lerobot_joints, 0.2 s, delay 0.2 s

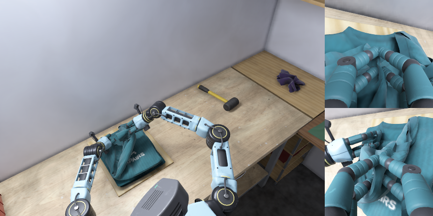R joints 97 44 -90 75 -69 54 -71, 659 -158 1067, 44 55 -71, 25 -83 -49, 0, tips 19 -4 131, 19 5 132, -19 9 130, -19 -8 130. L joints 83 1 -89 35 -84 32 -62, 742 -55 971, 60 -53 -61, -20 -83 53, 0, tips 18 4 131, 19 -5 133, -19 -8 130, -19 8 130. Torso joints 681. Base. Camera -152 128 2049, 61 -37 -71, -56 -83 -5
{"right_j1.pos": 97.0, "right_j2.pos": 44.5, "right_j3.pos": -90.4, "right_j4.pos": 75.1, "right_j5.pos": -68.6, "right_j6.pos": 54.1, "right_j7.pos": -71.3, "right_grip.pos": 0, "right_thumb_x.pos": 18.6, "right_thumb_y.pos": -4.1, "right_thumb_z.pos": 130.7, "right_index_x.pos": 18.6, "right_index_y.pos": 5.1, "right_index_z.pos": 132.1, "right_middle_x.pos": -18.6, "right_middle_y.pos": 8.8, "right_middle_z.pos": 129.8, "right_ring_x.pos": -18.6, "right_ring_y.pos": -7.9, "right_ring_z.pos": 130.1, "left_j1.pos": 83.1, "left_j2.pos": 0.6, "left_j3.pos": -89.2, "left_j4.pos": 35.0, "left_j5.pos": -84.3, "left_j6.pos": 32.4, "left_j7.pos": -61.5, "left_grip.pos": 0, "left_thumb_x.pos": 18.4, "left_thumb_y.pos": 4.1, "left_thumb_z.pos": 131.1, "left_index_x.pos": 18.6, "left_index_y.pos": -5.1, "left_index_z.pos": 132.5, "left_middle_x.pos": -18.6, "left_middle_y.pos": -7.7, "left_middle_z.pos": 129.8, "left_ring_x.pos": -18.6, "left_ring_y.pos": 8.0, "left_ring_z.pos": 130.2, "t1.pos": 681.1, "forward.pos": 0.0, "left.pos": 0.0, "turn_left.pos": 0.0}

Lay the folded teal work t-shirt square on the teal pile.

{"right_j1.pos": 96.9, "right_j2.pos": 44.5, "right_j3.pos": -90.4, "right_j4.pos": 75.0, "right_j5.pos": -68.5, "right_j6.pos": 54.2, "right_j7.pos": -71.4, "right_grip.pos": 0, "right_thumb_x.pos": 18.6, "right_thumb_y.pos": 19.4, "right_thumb_z.pos": 115.0, "right_index_x.pos": 18.6, "right_index_y.pos": -31.4, "right_index_z.pos": 104.3, "right_middle_x.pos": -18.6, "right_middle_y.pos": -22.1, "right_middle_z.pos": 108.2, "right_ring_x.pos": -18.6, "right_ring_y.pos": 23.6, "right_ring_z.pos": 108.2, "left_j1.pos": 83.5, "left_j2.pos": 0.3, "left_j3.pos": -89.6, "left_j4.pos": 35.3, "left_j5.pos": -84.7, "left_j6.pos": 32.5, "left_j7.pos": -60.4, "left_grip.pos": 0, "left_thumb_x.pos": 18.3, "left_thumb_y.pos": 8.4, "left_thumb_z.pos": 129.6, "left_index_x.pos": 18.6, "left_index_y.pos": -6.2, "left_index_z.pos": 129.0, "left_middle_x.pos": -18.6, "left_middle_y.pos": -7.7, "left_middle_z.pos": 128.8, "left_ring_x.pos": -18.6, "left_ring_y.pos": 7.6, "left_ring_z.pos": 129.2, "t1.pos": 681.1, "forward.pos": 0.0, "left.pos": 0.0, "turn_left.pos": 0.0}
